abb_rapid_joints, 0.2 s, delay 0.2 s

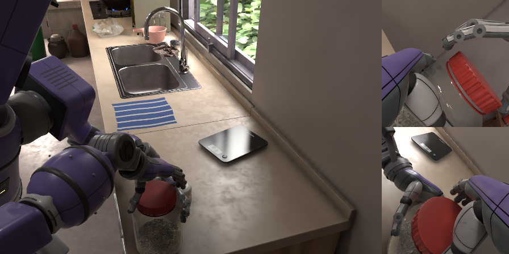R joints 130 15 -91 109 -98 55 -154, 415 149 165, 0 1 -100, 30 96 0, 96, tips 15 -23 117, 21 120 115, 4 114 121, -12 115 117. L joints 4 31 14 130 97 -34 26, 410 158 110, 22 -97 -10, -97 -22 0, 96, tips 15 11 122, 21 -116 118, 4 -117 120, -13 -115 117. Torso joints 339. Camera 782 -361 742, -40 75 -52, 89 47 0
T_ROB_R: MoveAbsJ [129.7,15.1,-90.5,108.8,-98.2,54.6,-154.1], vmax, fine, tool0;
T_ROB_R: g_MoveTo 96.0;
T_ROB_R: Set_thumb [15.2,-22.9,117.1];
T_ROB_R: Set_index [20.9,120.4,115.1];
T_ROB_R: Set_middle [4.1,114.1,121.0];
T_ROB_R: Set_ring [-12.2,114.6,117.3];
T_ROB_L: MoveAbsJ [3.8,31.1,14.0,130.0,96.8,-34.0,26.3], vmax, fine, tool0;
T_ROB_L: g_MoveTo 96.0;
T_ROB_L: Set_thumb [14.6,11.4,122.1];
T_ROB_L: Set_index [21.0,-116.5,117.5];
T_ROB_L: Set_middle [3.8,-116.5,119.8];
T_ROB_L: Set_ring [-12.6,-115.1,116.8];
Set_torso [339.1];

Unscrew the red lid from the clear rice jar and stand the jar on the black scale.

T_ROB_R: MoveAbsJ [134.7,8.1,-93.3,113.9,-115.3,72.0,-104.0], vmax, fine, tool0;
T_ROB_R: g_MoveTo 95.7;
T_ROB_R: Set_thumb [15.0,-21.0,117.7];
T_ROB_R: Set_index [20.7,113.4,119.6];
T_ROB_R: Set_middle [4.0,109.9,123.5];
T_ROB_R: Set_ring [-12.2,110.4,119.8];
T_ROB_L: MoveAbsJ [3.8,31.1,14.1,129.9,96.9,-34.1,26.2], vmax, fine, tool0;
T_ROB_L: Set_thumb [14.4,-39.7,120.1];
T_ROB_L: Set_index [20.8,-85.9,124.9];
T_ROB_L: Set_middle [4.0,-92.6,122.9];
T_ROB_L: Set_ring [-11.6,-102.2,120.7];
